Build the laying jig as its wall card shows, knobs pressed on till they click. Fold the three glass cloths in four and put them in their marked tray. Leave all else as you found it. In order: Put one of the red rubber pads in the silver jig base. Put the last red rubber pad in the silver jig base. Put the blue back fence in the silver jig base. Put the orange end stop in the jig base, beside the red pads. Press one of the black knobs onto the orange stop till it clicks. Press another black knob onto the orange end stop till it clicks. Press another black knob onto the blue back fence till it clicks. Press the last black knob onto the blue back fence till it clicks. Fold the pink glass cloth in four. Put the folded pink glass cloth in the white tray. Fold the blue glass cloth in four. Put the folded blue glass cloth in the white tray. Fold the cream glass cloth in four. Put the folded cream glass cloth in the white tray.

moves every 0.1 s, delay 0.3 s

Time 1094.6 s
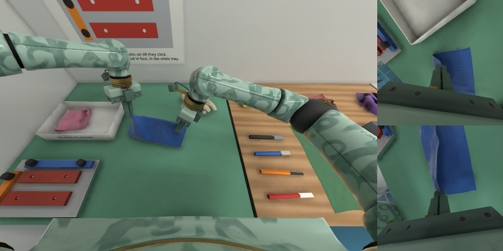C555 R490605319459590482525530592002e578563302 L439603335491594468568529567002e400524298 E500555

R503511513494500502500 L504514514494500502500e528523511
R503512513494500502500 L504515513495500502500e529526510
R504513512495500502500 L503516512496501502500e528526507
R503514511495500501500 L503517512496501502500e533529506
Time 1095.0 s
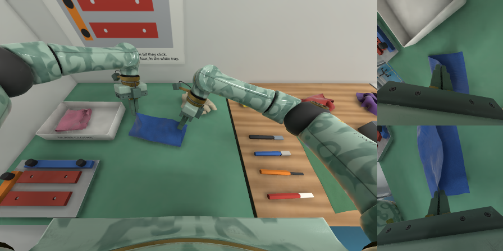C555 R491609325458586473524539589002e576565302 L440608341489590458567538564002e411533304 E500555

R503514511495501501500 L503516512496500502500e541530504
R502511509496501501500 L502514511497500501500e547528502
R503508507498500501500 L501510506498500501500e546522499
Le530513498
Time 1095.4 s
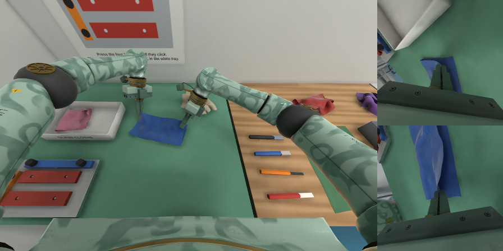C555 R492614330456583467523546586002e572568301 L442614346487587453567543561002e424544308 E500555

R500501500 L500501500e511504500
Le502501501
R500500499499500500500
L500499500500500500500
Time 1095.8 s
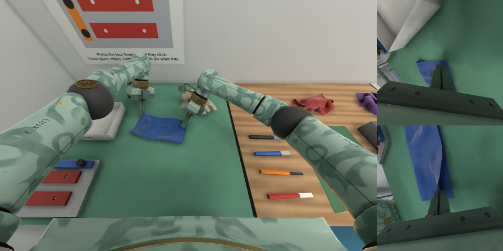C555 R493618333454581464522550584002e568569301 L442618349487585449566546559002e441554307 E500555

Le501500500
hold
hold
R500499500500500500520 L500499499500500500520
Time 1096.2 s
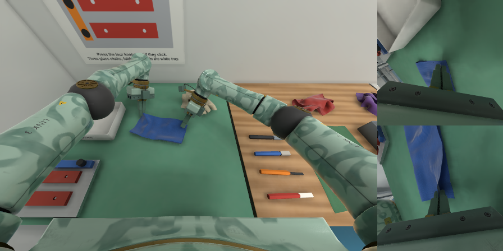C555 R493618333454581463522551583002e568569301 L442618349486585449566546559002e442554307 E500555

R500498500 L500498499
R500497500
L500498500
R500498499
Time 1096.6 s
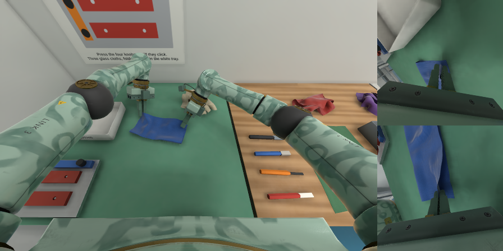C555 R493618333454581463522551583017e568569301 L442618349486585449566546559021e441553307 E500555

R500499499
hold
hold
R502497501 L500498503503500499500
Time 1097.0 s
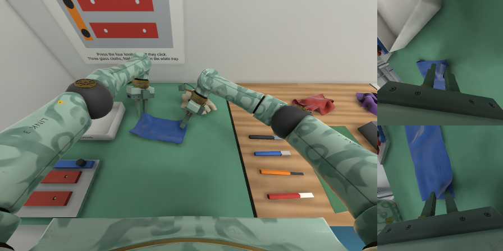C555 R493617333454581463522551583022e568569302 L442618349486585449566546559022e441553307 E500555

R504493504 L500496507507500498500
R506489507 L499494511512500497500e458490500
R507487508 L499492513514500496500
R508486508 L499489511514504495500
R508486507500501499500 L499488505512509494500
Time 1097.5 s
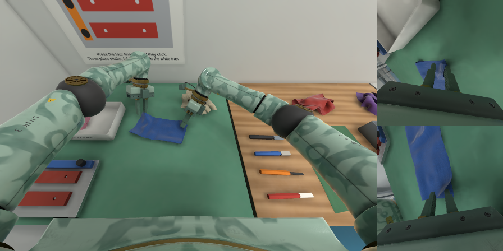C555 R494616334454581463522551583022e569568302 L442617351487587453567543561022e435551308 E500555

R508487506501503497500 L499488498510512494500
R508489504503505494500 L498486495509513494500
R507491502504508492500 L499486493509513494500
R507492500504509491500 L499486493508513494500
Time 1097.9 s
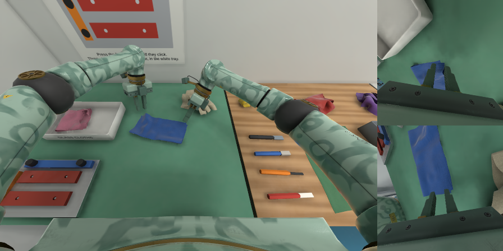C555 R497611337454581463523551583022e570564303 L442614355491595471573526563022e418547306 E500555

R507492500503509491500 L499488493507513495500
R507491500503509490500 L499489493507514496500
R507491500504510490500 L500492491505515497500
R507491499504510490500 L500495489502516498500
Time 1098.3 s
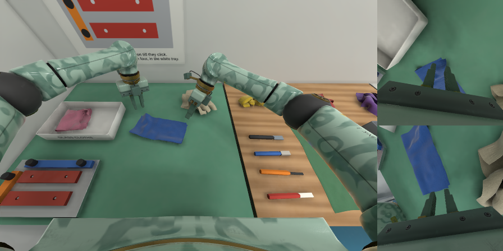C555 R500607339460587472537543582022e574560304 L442608353495599485585512550022e405544301 E500555

R507491499504509490500 L500497488501517498500
R507492499504509490500 L499498488501517498500
R507492499504509490500 L499498488502517499500
R508491499504510490500 L499497488502516499500
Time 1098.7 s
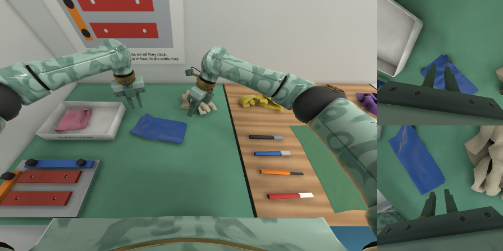C555 R503604339470594482554533578022e577555305 L441605350497600493595505531022e397544297 E500555

R508490499503510490500 L500497488501516499500
R508491499503510490500 L499498488501517499500
R507491499504509490500 L499498488502517499500
R507491499504509491500 L500497488502516499500
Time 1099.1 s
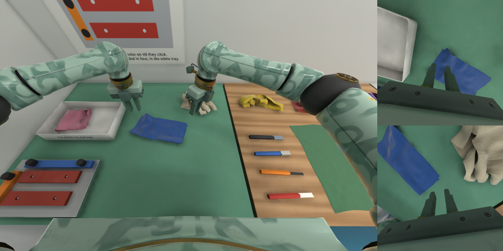C555 R506600339482598491568519571022e578548306 L441604345498600497600502507022e392545294 E500555

R506492499503507492500 L500497490501513499500
R505495499502505494500 L500499493500510499500
R502497499501503497500
hold
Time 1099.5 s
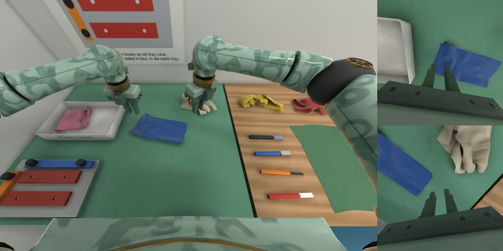C555 R510596339495600498579505561022e577541307 L441603340499600500599501483022e389546290 E500555

L500499499500500500500
hold
hold
hold
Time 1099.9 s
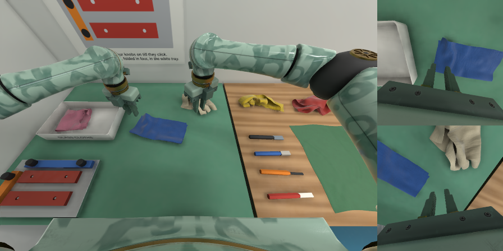C555 R511595338500600500582500557022e576538307 L441603338500600500597500474022e387546289 E500555

L501503500500500500525
L501507500
L500512500
L500515500
L501517500
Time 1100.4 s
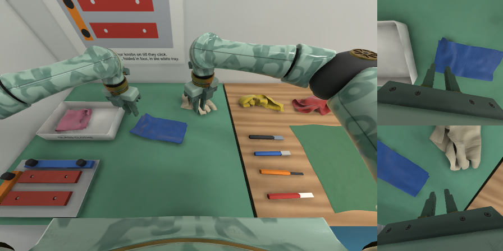C555 R511595338500600500582500557022e576538307 L441603338500600500597500474037e387546289 E500555

L501518500
L501518500
L500517500
L501517500500500499500
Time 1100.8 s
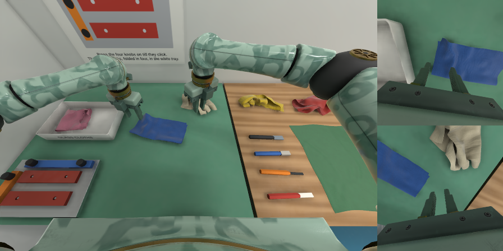C555 R511595338500600500582500557022e576538307 L441609338500600500597500474047e388550289 E500555

L501516500
L500513499500500499500
L500509499
L500505499
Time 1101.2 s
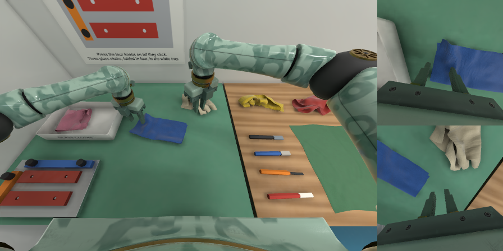C555 R511595338500600500582500557022e576538307 L441617339500600499597500474047e389554289 E500555

hold
hold
hold
L500500500
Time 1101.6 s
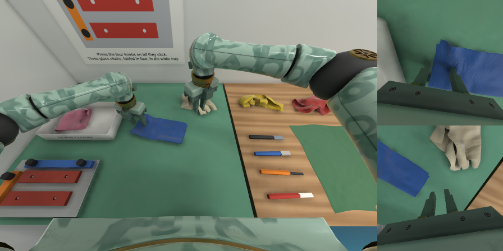C555 R511595338500600500582500557022e576538307 L441621338501600499597499474047e389556289 E500555

L500501500
L500502500
L500502499
L500502499
L500503499
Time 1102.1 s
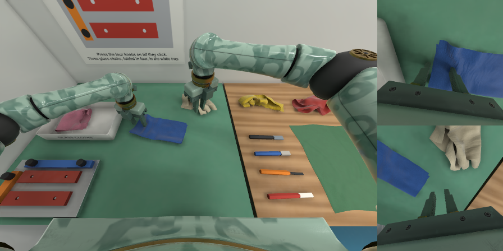C555 R511595338500600500582500557022e576538307 L441622339501600499597499474047e389556289 E500555

L500503500
L500503500
hold
hold
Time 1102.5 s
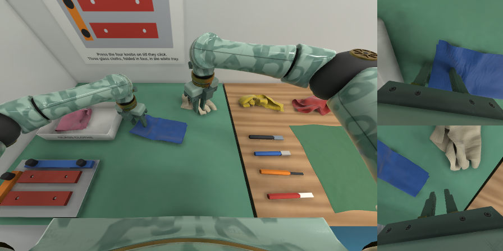C555 R511595338500600500582500557022e576538307 L441623339501600499596499474047e390557289 E500555

hold
L500503499500500499500
hold
L500502499
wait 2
